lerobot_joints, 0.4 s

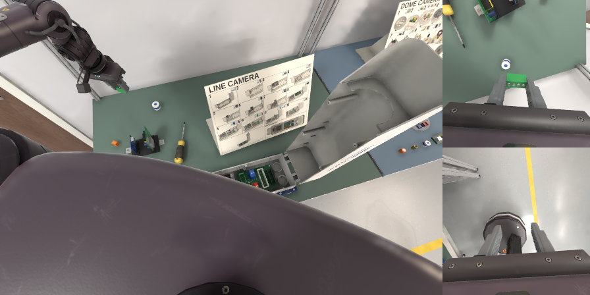R joints 67 135 -103 120 -57 0 -47, 109 -539 1054, -1 0 -100, -87 -50 1, 50. L joints 89 89 -102 95 -65 -4 102, 430 520 1073, 20 3 -98, -13 99 0, 33. Torso joints 920. Base. Head 20 66. Camera 108 21 1608, 38 14 -91, 34 -94 0
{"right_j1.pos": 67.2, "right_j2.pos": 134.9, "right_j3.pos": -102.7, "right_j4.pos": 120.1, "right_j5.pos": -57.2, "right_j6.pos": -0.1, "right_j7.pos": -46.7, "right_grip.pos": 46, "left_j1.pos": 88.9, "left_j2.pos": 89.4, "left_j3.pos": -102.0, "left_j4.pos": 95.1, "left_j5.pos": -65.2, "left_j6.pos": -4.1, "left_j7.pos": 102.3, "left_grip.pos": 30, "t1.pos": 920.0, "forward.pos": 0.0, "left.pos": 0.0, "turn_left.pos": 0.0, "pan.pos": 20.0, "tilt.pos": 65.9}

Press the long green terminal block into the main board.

{"right_j1.pos": 67.2, "right_j2.pos": 134.9, "right_j3.pos": -102.7, "right_j4.pos": 120.1, "right_j5.pos": -57.2, "right_j6.pos": -0.1, "right_j7.pos": -46.7, "right_grip.pos": 46, "left_j1.pos": 86.6, "left_j2.pos": 90.4, "left_j3.pos": -100.1, "left_j4.pos": 105.1, "left_j5.pos": -65.2, "left_j6.pos": -0.8, "left_j7.pos": 76.2, "left_grip.pos": 22, "t1.pos": 920.0, "forward.pos": 0.0, "left.pos": 0.1, "turn_left.pos": 0.0, "pan.pos": 19.9, "tilt.pos": 65.9}
